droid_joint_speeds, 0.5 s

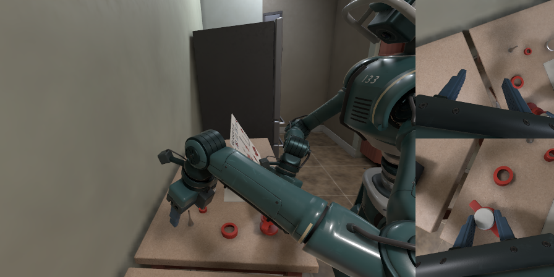R joints 51 -5 -83 96 -148 81 41, 350 194 100, 30 38 -87, 79 -61 1, 37. L joints 39 64 -26 98 -109 82 2, 517 401 215, 41 -12 -91, -29 -96 0, 70. Torso joints 503. Base. Camera 274 727 555, 42 -83 -36, -91 -41 -10

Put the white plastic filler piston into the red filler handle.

[-0.08, -0.05, -0.04, -0.07, -0.09, -0.03, 0.01, 1.00, 0.00, 0.00, 0.00, 0.00, 0.00, 0.00, 0.00, 0.37, 0.000, 0.000, 0.000, 0.000]
